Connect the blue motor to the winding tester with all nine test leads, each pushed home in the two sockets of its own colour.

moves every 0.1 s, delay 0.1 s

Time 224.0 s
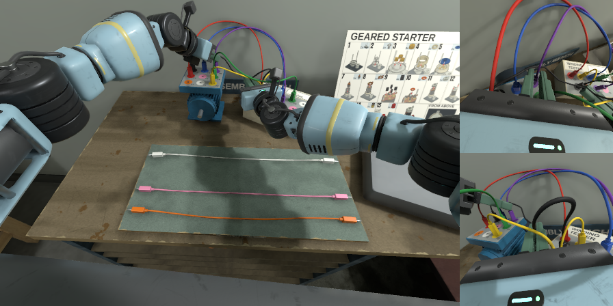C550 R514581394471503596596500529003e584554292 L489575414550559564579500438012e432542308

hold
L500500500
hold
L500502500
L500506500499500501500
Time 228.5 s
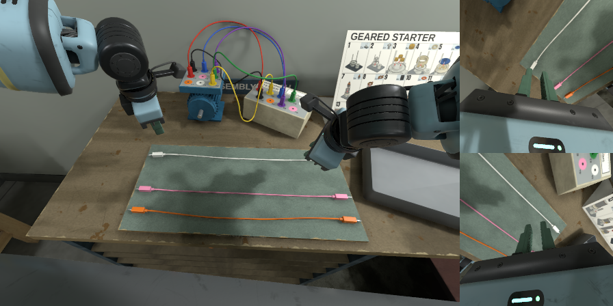C550 R550592324500589545554462575018e615511270 L455587340492597521536523409018e394515291

R515506479488496486500e497503504 L492510473494505513500
R515508478488496486500e493498505 L492511472494505512500
R515507478488496486500e489494506 L492510473494505512500
R515507478488496486500 L491511473494505513500
R514507479488496486500 L492511473494506513500
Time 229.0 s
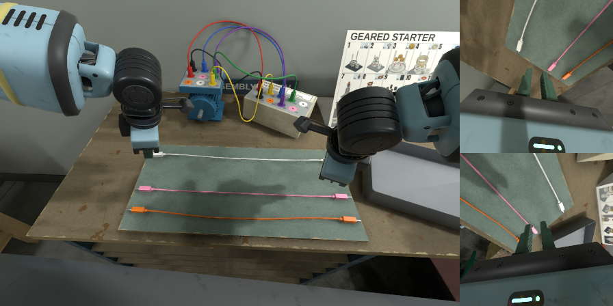C550 R559595313522594525538468587018e612510272 L450592325471595513521520404018e398513293

R515509479488496486500e491508510 L492512473493506512500
R514508480488496486500e494511510 L492512474494505512500
R514510480488496486500 L493514475494505513500
R513512481489496486500 L494514476494505513500
R511514483489495486500 L494516477494505512500
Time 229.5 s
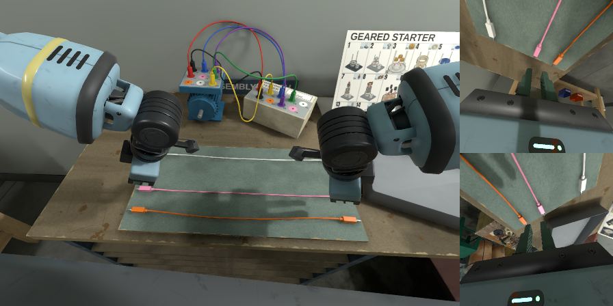C550 R567600301545589507524480595018e607513277 L446599311450586507507512401018e406514297

R510516485488496486500 L495518480495505512500
R508518486489496486500 L496520483495505512500
R507519489490496487500 L497521485495505511500
R505518492491497489500 L497519489496504509500e522514509
R503515494493498492500 L499515493497503506500e518511506
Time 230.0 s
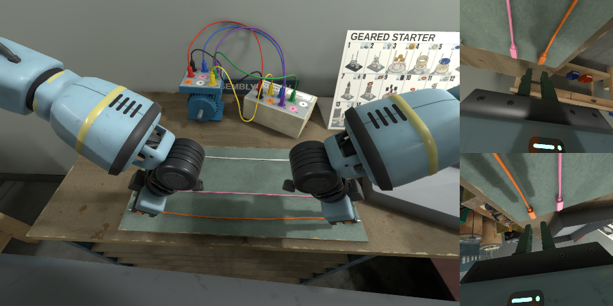C550 R571610294566575495513496599018e595519286 L443610301432574505496503400018e419521304

R501508497 L500508496498501503500
R500503499499499499500
hold
hold
R501504501 L501505501
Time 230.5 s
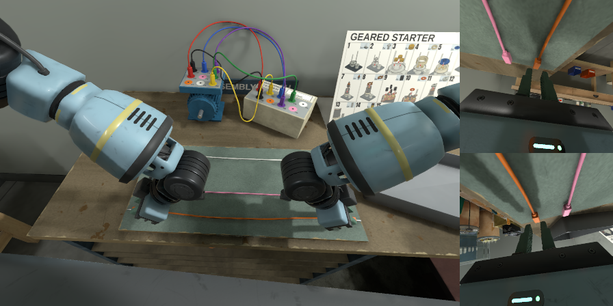C550 R572613293570571492511500599018e591524289 L443613300429571504494500400018e424524306

R501509502500499500500 L501510502500501500500
R501511502 L501512501
R501510501e504511501 L500510501
R500508500e507513500 L500508500
R500506500e505511500 L500505500
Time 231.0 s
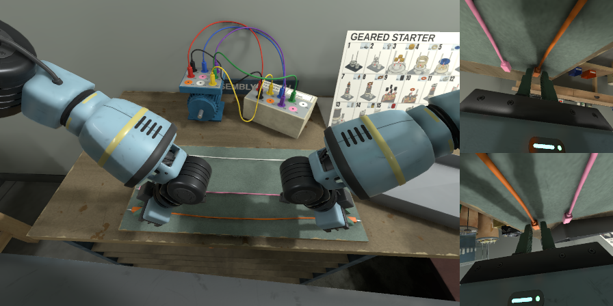C550 R572618293570571493510500600018e591527290 L443618300429571505493500400018e425528306

hold
L500502500
hold
R500501500500500501482 L500502500500500500481
hold
R500501500500500500500
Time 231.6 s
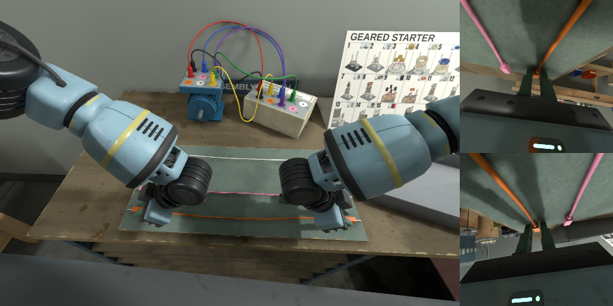C550 R572619293570571493510500600018e592530290 L443618300429570505493501400012e426529307

hold
L500502500499500499500
hold
hold
R498492502503503504500 L501492503501499495500
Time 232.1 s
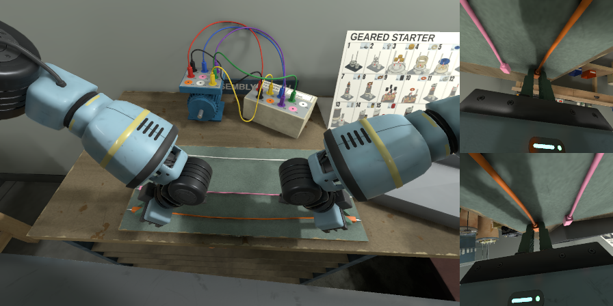C550 R572618293570571493510500600011e592530290 L443618300429570505493500400011e426529307

R496482506506505508500 L502481507502497491500
R494473510508507510500 L503472512503496489500
R493472512509508512500 L504470515503496487500
R491474517510509513500 L504470520503496485500e466476483
R491477520510509513500 L504473524503496485500
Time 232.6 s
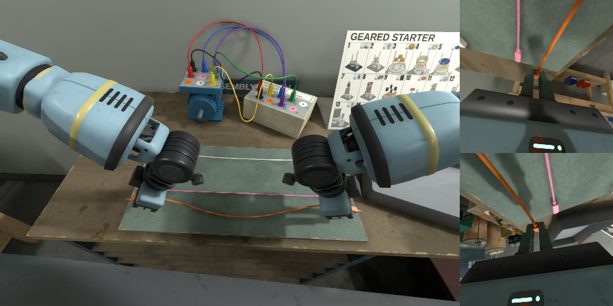C550 R570608297559581496520491598011e601522284 L445608305442581504499505400011e414520302

R490480524510509513500 L504476529504495484500
R489484526510509512500 L504479532504495484500
R487486529511509512500 L504479535504495484500
R487489530511509513500 L504481536504495484500
R488491531510509513500e506499496 L505483537504495484500e484500490
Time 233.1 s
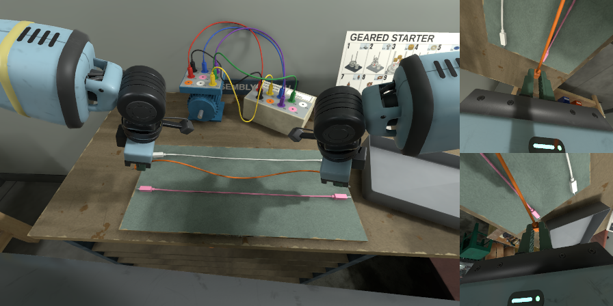C550 R564598311537593504540480589011e608518279 L447595321468595506510510401011e398515294

R488491531510509513500 L505483537504495484500
R487491531511509513500 L504483537505495483500
R487491532511509513500 L504484538505495483500
R487493531511509513500 L504486538504495484500
R488493532511509513500 L505485538504495484500e497506500
